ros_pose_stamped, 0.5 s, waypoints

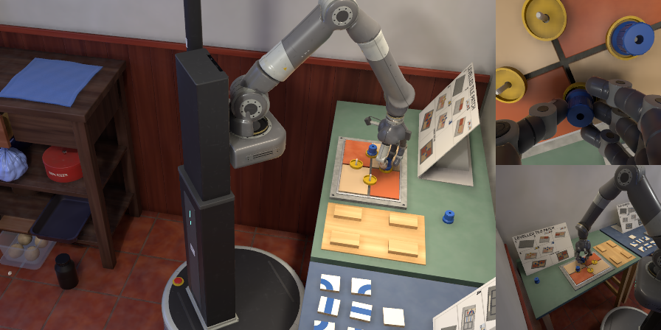R 534 -139 62, 1 0 -100, 86 51 1, 25, tips 0 -23 175, 30 16 176, 0 25 179, -30 14 176. Base. Camera -595 -1475 1390, 31 71 -63, 92 -40 1
pose: {position: {x: 0.5341, y: -0.1394, z: 0.0622}, orientation: {x: 0.495, y: 0.869, z: 0.004, w: 0.003}}
gripper: {position: 0.0248}
thumb: {thumb_x: 0.0000, thumb_y: -0.0230, thumb_z: 0.1753}
index: {index_x: 0.0303, index_y: 0.0163, index_z: 0.1760}
middle: {middle_x: 0.0000, middle_y: 0.0251, middle_z: 0.1786}
ring: {ring_x: -0.0303, ring_y: 0.0145, ring_z: 0.1760}
base: {forward: 0.0000, left: 0.0000, turn_left: 0.000}

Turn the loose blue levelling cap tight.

pose: {position: {x: 0.5354, y: -0.1384, z: 0.0619}, orientation: {x: 0.861, y: 0.509, z: 0.001, w: 0.004}}
gripper: {position: 0.0097}
thumb: {thumb_x: 0.0000, thumb_y: -0.0110, thumb_z: 0.1713}
index: {index_x: 0.0303, index_y: 0.0147, index_z: 0.1760}
middle: {middle_x: 0.0000, middle_y: 0.0127, middle_z: 0.1752}
ring: {ring_x: -0.0303, ring_y: 0.0134, ring_z: 0.1760}
base: {forward: 0.0001, left: 0.0000, turn_left: 0.000}
